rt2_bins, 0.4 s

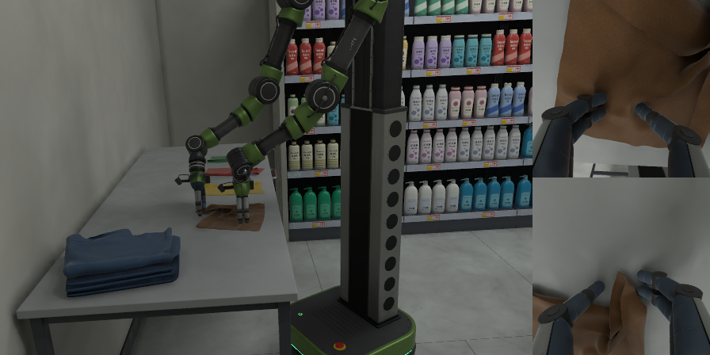R 540 -222 817, 0 0 -100, -46 -89 0, 44, tips 0 -31 145, 12 30 146, -12 30 147. L 442 -57 817, 0 0 -100, -49 -87 0, 39, tips 0 29 145, 12 -28 146, -12 -28 146. Base. Camera 1169 1355 1452, -48 -82 -30, -86 52 -4

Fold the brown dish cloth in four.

0 128 128 126 128 128 128 177 128 132 128 128 124 128 128 124 128 128 129 127 128 128 128 173 128 128 128 128 127 129 128 128 128 128 128 128
